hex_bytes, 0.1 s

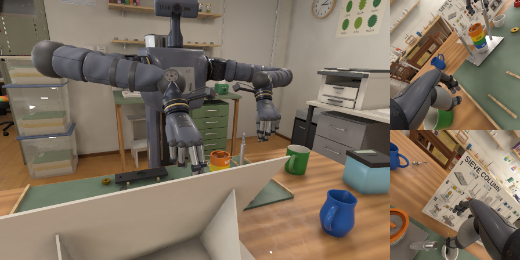R -7 253 470, -1 100 -3, 37 -3 -93, 66, tips 15 6 125, 24 87 126, 7 87 126, -10 40 66, -21 39 60. L 249 270 765, 0 100 0, -4 0 100, 11, tips 15 -34 124, 24 -60 126, 6 -60 126, -10 -40 66, -21 -39 59. Base. Camera 411, 1 31 95, 100 -2 0

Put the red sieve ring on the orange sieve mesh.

6DF7B886580E8017FF505800800800800800800800800800800800800800800800800800800800800800E2E800800800800800800800800800800800800800800800800800800
